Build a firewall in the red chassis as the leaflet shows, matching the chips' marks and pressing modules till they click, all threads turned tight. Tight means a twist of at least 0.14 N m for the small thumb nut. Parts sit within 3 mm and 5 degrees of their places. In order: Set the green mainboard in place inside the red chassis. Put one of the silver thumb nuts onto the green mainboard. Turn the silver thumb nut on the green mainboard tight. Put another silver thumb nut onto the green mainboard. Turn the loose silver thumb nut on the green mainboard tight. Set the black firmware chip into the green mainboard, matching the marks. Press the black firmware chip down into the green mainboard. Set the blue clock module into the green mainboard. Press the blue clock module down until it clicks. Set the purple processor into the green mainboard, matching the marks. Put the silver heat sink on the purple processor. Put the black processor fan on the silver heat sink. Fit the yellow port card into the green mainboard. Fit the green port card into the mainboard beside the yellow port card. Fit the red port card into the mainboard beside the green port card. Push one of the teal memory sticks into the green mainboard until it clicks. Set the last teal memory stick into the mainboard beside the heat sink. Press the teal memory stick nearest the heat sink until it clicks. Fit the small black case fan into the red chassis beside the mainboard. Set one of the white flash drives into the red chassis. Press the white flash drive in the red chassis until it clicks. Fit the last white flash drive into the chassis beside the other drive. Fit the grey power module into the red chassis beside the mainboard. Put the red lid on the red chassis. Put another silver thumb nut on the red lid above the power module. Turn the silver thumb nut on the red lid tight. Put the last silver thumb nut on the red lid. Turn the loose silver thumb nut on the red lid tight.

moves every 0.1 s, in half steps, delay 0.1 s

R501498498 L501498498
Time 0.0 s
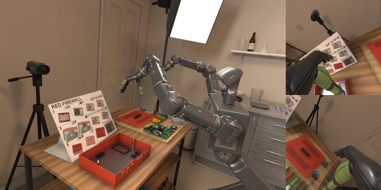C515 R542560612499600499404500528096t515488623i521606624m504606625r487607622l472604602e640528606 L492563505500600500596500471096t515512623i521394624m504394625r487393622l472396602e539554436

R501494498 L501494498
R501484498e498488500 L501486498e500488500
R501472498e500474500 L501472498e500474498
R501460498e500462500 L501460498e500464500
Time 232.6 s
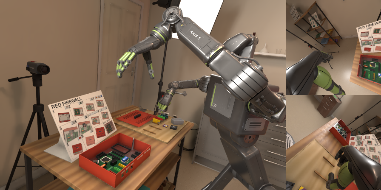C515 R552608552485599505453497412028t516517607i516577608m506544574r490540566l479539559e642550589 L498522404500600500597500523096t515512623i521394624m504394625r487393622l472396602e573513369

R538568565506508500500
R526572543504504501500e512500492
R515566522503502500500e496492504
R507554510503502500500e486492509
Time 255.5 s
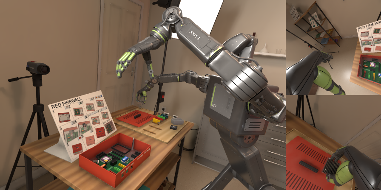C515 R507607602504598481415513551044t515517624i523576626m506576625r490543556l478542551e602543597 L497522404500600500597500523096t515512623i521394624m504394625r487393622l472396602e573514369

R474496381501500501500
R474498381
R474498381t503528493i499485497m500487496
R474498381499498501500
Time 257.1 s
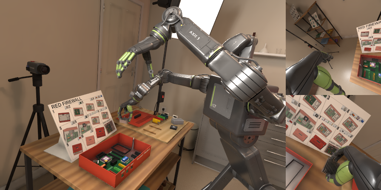C515 R483607499502599484412509547044t515517624i524576626m506576625r490543556l478542551e542542561 L497522404500600500597500523096t515512623i521394624m504394625r487393622l472396602e573514369

R475496382501502501500
R477498384501504501500e451502387
R475496382500504503500
R474496384500504503500
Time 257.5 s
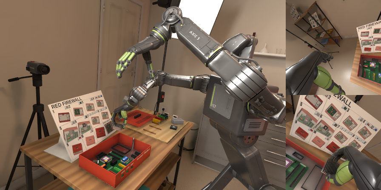C515 R477606474501599485413508549044t515517624i524576626m506576625r490543556l478542551e532543538 L497522404500600500597500523096t515512623i521394624m504394625r487393622l472396602e573513369

R475500385500506503500
R475504385500508503500e491510364
R477518389500508503500
R479534402500506503500
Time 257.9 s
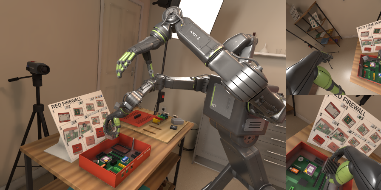C515 R471608449500599485416507553044t515517624i524576626m506576625r490543556l478542551e530546510 L497521404500600500597500523096t515512623i521394624m504394625r487393622l472396602e573513369

R489556438501504501500
R496566475
R500564500
R500550506
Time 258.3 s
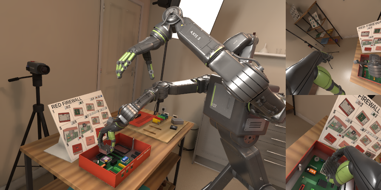C515 R469622440499599486417507555044t515517624i524576626m506576625r490543556l478542551e534555495 L498522404500600500597500523096t515512623i521394624m504394625r487393622l472396602e573513368

R500526506
hold
hold
hold
hold
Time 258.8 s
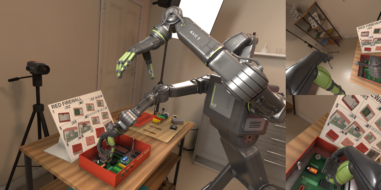C515 R469626440499599486417507555044t515517624i524576626m506576625r490543556l478542551e534557495 L498522404500600500597500523096t515512623i521394624m504394625r487393622l472396602e573513369

hold
R502498504
R502498507
R502498507
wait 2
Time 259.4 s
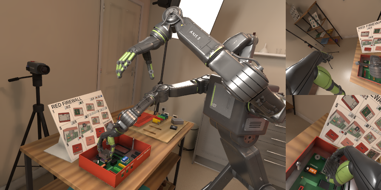C515 R469626441499599486417507555044t515517624i524576626m506576625r490543556l478542551e534557496 L497522404500600500597500523096t515512623i521394624m504394625r487393622l472396602e573513369

R504500504499500501500
R504504504
R503506506
R503506503
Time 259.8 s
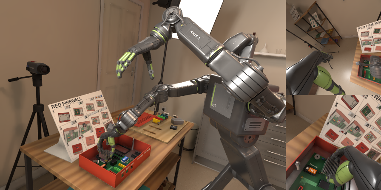C515 R469627441498599486417507555044t515517624i524576626m506576625r490543556l478542551e534558496 L497522404500600500597500523096t515512623i521394624m504394625r487393622l472396602e573513369

R503504503
R503504500
R503504503
R503504503
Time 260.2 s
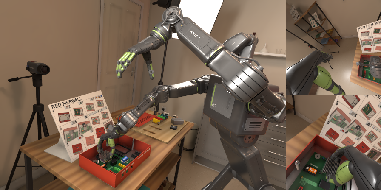C515 R469629441498599486417507555044t515517624i524576626m506576625r490543556l478542551e534559496 L497522404500600500597500523096t515512623i521394624m504394625r487393622l472396602e573513369

R503504503
R503506503
R503508503
R503512503
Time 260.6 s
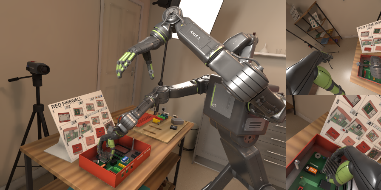C515 R469630441498599486417506555044t515517624i524576625m506576625r490543556l478542551e535560495 L498522404500600500597500523096t515512623i521394624m504394625r487393622l472396602e573513369

R504518501500500500500
R504522501t501531492i498484497
R504524501t501532491
R503524503t503533491m500486496
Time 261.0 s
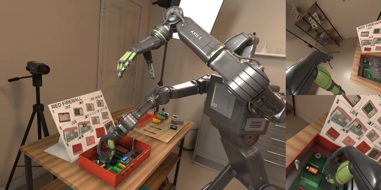C515 R469630441497599486417505555044t515516624i523575625m506575624r490543556l478542551e535561494 L498521404500600500597500523096t515512623i521394624m504394625r487393622l472396602e573513369

hold
R506522503t503535490i499484496m500485496
R506516503
R506508503t503536489
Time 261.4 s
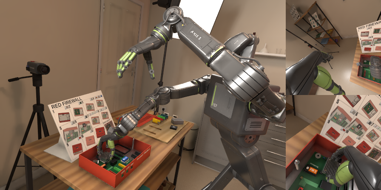C515 R469630441497599486417505555044t515516624i523575625m506575624r490543556l478542551e535561494 L498522404500600500597500523096t515512623i521394624m504394625r487393622l472396602e573513369

R506504503t503537489i499483497m499485496
R506502503
R506500503e497496497
Rt503535490i498484496
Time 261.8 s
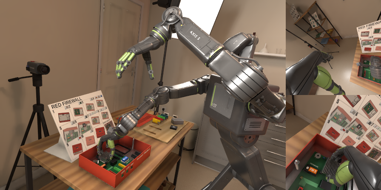C515 R469630441497599486417506555044t515516624i524575625m506575624r490543556l478542551e535560495 L497522404500600500597500523096t515512623i521394624m504394625r487393622l472396602e573513369

Rt503532492i498485497m500486497
Rt503530492i498486497m500487497
Rt502528493i499487497m500488497
R504498501i499487498
R504496501
R504494501
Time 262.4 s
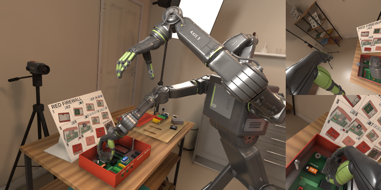C515 R469630441497599486417506555044t515516624i524575625m507576625r490543556l478542551e534559495 L497522404500600500597500523096t515512623i521394624m504394625r487393622l472396602e573513369

R504492501
hold
R503492503
hold
hold
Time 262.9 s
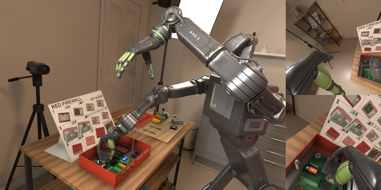C515 R469630441498599486417506555045t515516624i524576625m507576625r490543556l478542551e534559495 L497522404500600500597500523096t515512623i521394624m504394625r487393622l472396602e573513369

Rt501514498i499493499m500494499
Rt501500500i500499500m500499500
Rt500498500i500502500m500502500
Rt500496500i500504500m500504500
Rt500493500i500508500m500508500r500499502l500499501
Rt500494500m500507500r501497503l501498505
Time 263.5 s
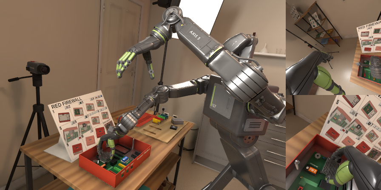C515 R469629441498599486417506555051t515513625i524579626m507579625r490543556l478542551e534559496 L498522404500600500597500523096t515512623i521394624m504394625r487393622l472396602e573513369

Rt500498500i500503500m500503500r500499505l500499503
Rt500501500r500499503l501499506
R504488501r500501505l500499504
R504466501r500499505
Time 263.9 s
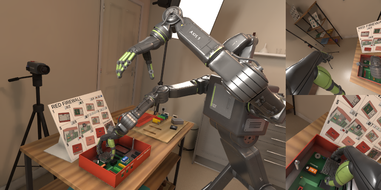C515 R469629441498599486417506555059t515509625i524583626m507584625r490541561l478540556e534559496 L497522404500600500597500523096t515512623i521394624m504394625r487393622l472396602e573513369

R501446501t500501500r500499505l501499502
R502434504r500500502l501500501
R503444503r500500501
hold
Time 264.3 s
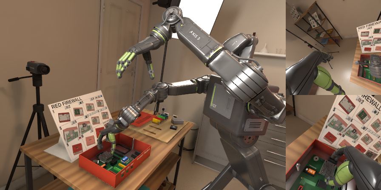C515 R469618441498599485417506555058t515510625i524583626m507583625r490540566l479539559e532553499 L498522404500600500597500523096t515512623i521394624m504394625r487393622l472396602e573513369

R501494501
hold
hold
hold
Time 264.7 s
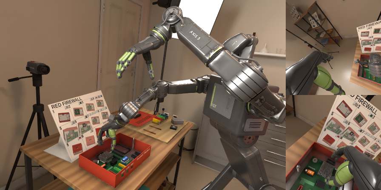C515 R469616441498599486417506555058t515510625i524583626m507583625r490540566l479539559e532552499 L497522404500600500597500523096t515512623i521394624m504394625r487393622l472396602e573513369

R510478509500494500500t500498500i500502500m500502500
R521460522500486500500e486470547
R536458544501472501500e484462588
R554468566503458500500
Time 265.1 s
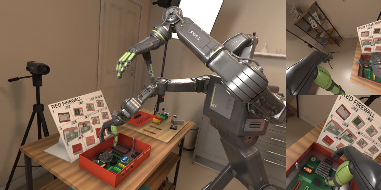C515 R473610445499599486411505545061t515509625i524585626m507585625r490540566l479539559e530547510 L497522404500600500597500523096t515512623i521394624m504394625r487393622l472396602e573513369

R568478579503448500500
R577486587503442500500
R582494589504442498500e527482639
R582498589504442498500e540484631
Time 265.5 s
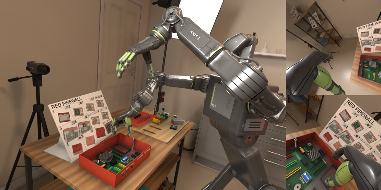C515 R488607464503599489400504506062t515509625i524585626m507585625r490540566l479539559e532542540 L497522404500600500597500523096t515512623i521394624m504394625r487393622l472396602e573513369

R582500589503442500500e552494629
R580498587501442501500e565496625
R582500589503444500500e577494614 Le499500501
R582498589503446500500e589494607
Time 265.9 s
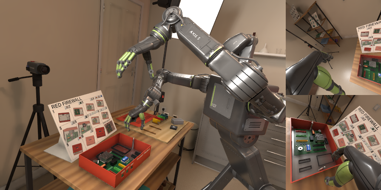C515 R506607483505600494406503465062t515509625i524585626m507585625r490540566l479539559e546541567 L497522404500600500597500523096t515512623i521394624m504394625r487393622l472396602e573513369

R583500587503448500500e599498599
R581498586501450501500e610502587
R580498587501452501500
R580500587501454501500
